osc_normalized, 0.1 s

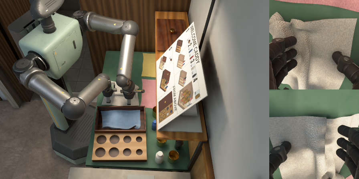R 338 64 836, -15 36 -92, -37 84 39, 79, tips 0 -50 145, 23 47 147, 0 47 147, -23 47 147. L 465 108 833, -16 35 -92, 37 -85 -38, 61, tips 0 41 145, 23 -37 146, 0 -38 147, -23 -38 147. Base. Camera 908 -696 2065, -28 55 -78, 89 45 0

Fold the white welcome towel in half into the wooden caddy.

[0.000, 0.000, 0.000, 0.000, 0.000, 0.000, -0.37, 0.000, 0.000, 0.000, 0.000, 0.000, 0.000, 0.000, 0.000, 0.000, 0.000, 0.000, 0.000, 0.000, 0.000, 0.000, 0.000, 0.000, 0.000, -0.07, 0.000, 0.000, 0.000, 0.000, 0.000, 0.000, 0.000, 0.000, 0.000, 0.000, 0.000, 0.000, 0.000, 0.000, 0.000]
